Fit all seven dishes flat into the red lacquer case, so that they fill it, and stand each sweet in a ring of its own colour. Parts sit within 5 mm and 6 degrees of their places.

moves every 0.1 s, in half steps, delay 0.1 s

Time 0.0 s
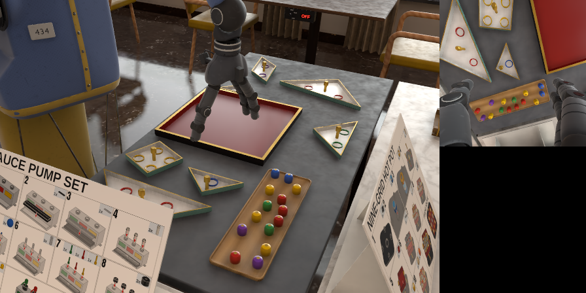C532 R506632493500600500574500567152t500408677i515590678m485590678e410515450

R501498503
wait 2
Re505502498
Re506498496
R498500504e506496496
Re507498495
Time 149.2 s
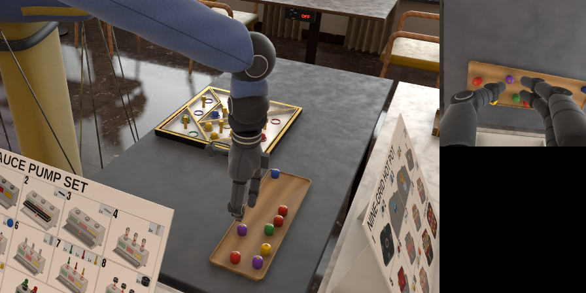C532 R517662447501600506531494595027t500474677i515524678m485524678e419524436

R498516504
R497504505
R498500504
hold
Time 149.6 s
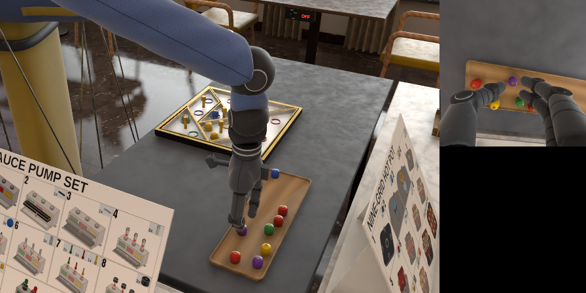C532 R517667446501600505531495595027t500474677i515524678m485524678e421525437

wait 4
R498496504
hold
hold
hold
R497502501
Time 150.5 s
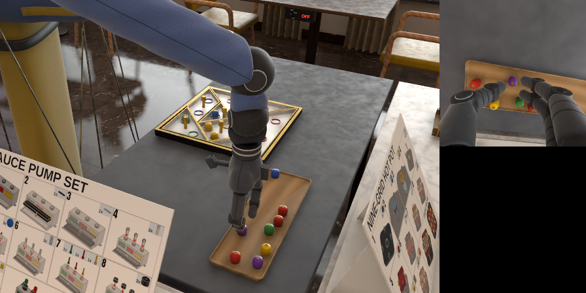C532 R517667446502600505531495595027t500474677i515524678m485524678e421526437

R497510501
R497520501
R497524501t500504500i500495500m500496500
R497522501t500505500m500495500
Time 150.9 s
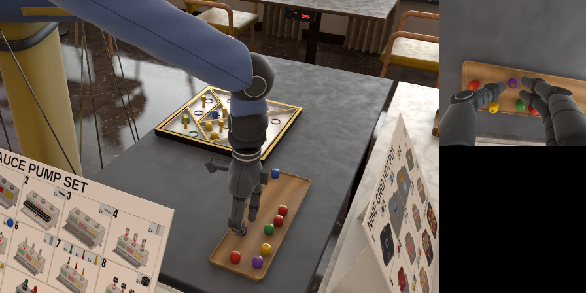C532 R517671446502600505531495595027t500475677i515524678m485524678e422527437

R497516501t500505500i500494500m500495500
R496508503t500505500i500494500m500495500
Rt500505500i500494500m500495500
Rt500500499i500494500m500499500
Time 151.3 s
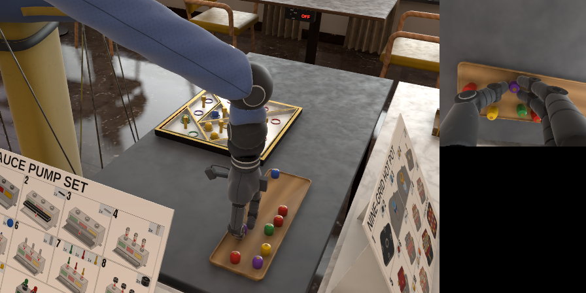C532 R517674446502600505531495595015t500480677i515517679m485518678e424528438

Rt500503499i500498499m500498499
Rt500506498i500497498m500496498
Rt500507498
R499496502i500496498m500495498
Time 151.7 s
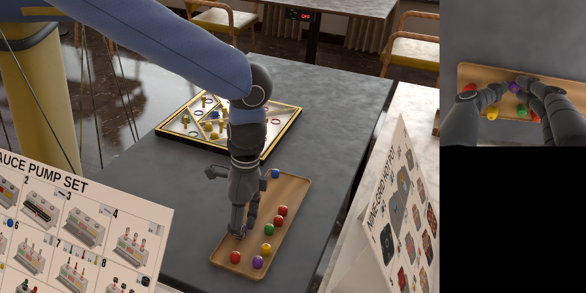C532 R516674446502600505531495595013t500481677i515515678m485518678e424528438

hold
Rt500506498
R499490502
R499480502
